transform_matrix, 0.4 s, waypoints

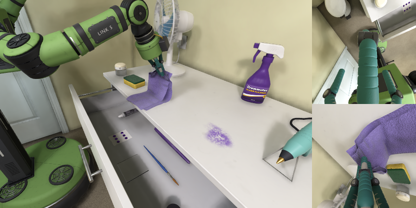R 581 -509 315, 50 6 -86, -86 -10 -50, 5. L 452 -31 561, 0 0 -100, 0 -100 0, 102. Camera 240 -963 515, 49 70 -52, 83 -56 3
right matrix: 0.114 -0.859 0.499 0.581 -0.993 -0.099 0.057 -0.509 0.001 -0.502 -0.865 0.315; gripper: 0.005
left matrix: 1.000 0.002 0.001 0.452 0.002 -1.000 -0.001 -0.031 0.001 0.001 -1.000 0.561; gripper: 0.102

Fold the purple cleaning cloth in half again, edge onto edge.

right matrix: 0.064 -0.863 0.501 0.569 -0.998 -0.055 0.032 -0.514 0.000 -0.502 -0.865 0.377; gripper: 0.000
left matrix: 1.000 0.002 0.001 0.452 0.002 -1.000 -0.002 -0.030 0.001 0.002 -1.000 0.561
